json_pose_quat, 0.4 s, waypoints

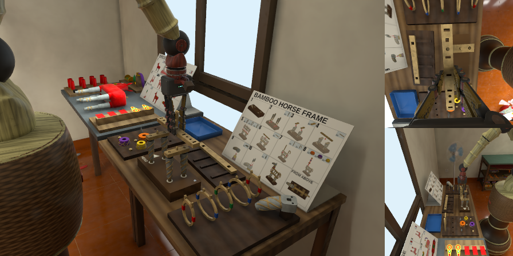R 527 -41 919, 1 0 -100, -100 -3 -1, 25. Base. Camera 109 -818 1320, 48 77 -42, 86 -52 2
{"arm": {"position": [0.527, -0.041, 0.919], "rotation": [0.001, -0.719, 0.695, -0.002], "gripper": 0.025}, "base": [0.000, 0.000, 0.000]}

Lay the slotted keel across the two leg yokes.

{"arm": {"position": [0.488, -0.041, 0.920], "rotation": [0.000, -0.721, 0.693, 0.003], "gripper": 0.000}}
